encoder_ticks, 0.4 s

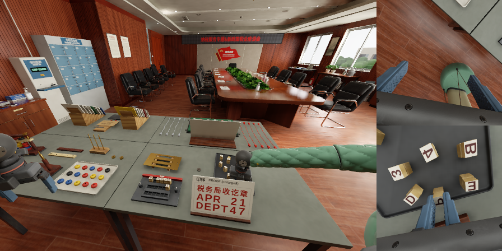R joints 82 77 -111 119 -107 66 81, 566 -460 44, 0 0 -100, -57 -82 0, 15. L joints 102 78 -104 125 -89 87 -134, 593 431 293, 0 0 -100, 0 -100 0, 110. Torso joints 754. Camera 147 -26 741, 84 -25 -48, -28 -96 0
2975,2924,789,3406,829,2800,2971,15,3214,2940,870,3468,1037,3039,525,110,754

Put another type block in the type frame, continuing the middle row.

2983,2932,798,3414,837,2814,2968,0,3214,2940,870,3469,1037,3039,525,110,754
